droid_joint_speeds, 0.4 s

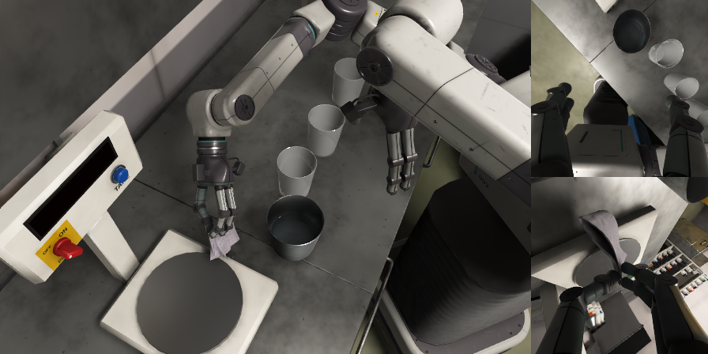R joints -45 138 68 85 142 -49 -95, 765 -136 119, 24 71 -66, -59 65 49, 1, tips 0 -9 144, 12 10 146, -12 8 145. L joints 157 5 -104 66 -42 103 -29, 484 -78 322, 0 0 -100, 0 -100 0, 126, tips 0 75 145, 12 -74 147, -12 -74 147. Torso joints 116. Camera 798 260 854, -19 -54 -82, -94 34 0

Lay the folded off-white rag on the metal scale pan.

[-0.07, 0.02, 0.05, 0.05, -0.15, 0.31, 0.72, 1.00, 0.000, 0.000, 0.000, 0.000, 0.000, 0.000, 0.000, 0.000, 0.000, 0.00, 0.00, 0.00, 0.01, 0.00, 0.00, 0.00, 0.00, 0.000, 0.000, 0.000, 0.000, 0.000, 0.000, 0.000, 0.000, 0.000, 0.002]
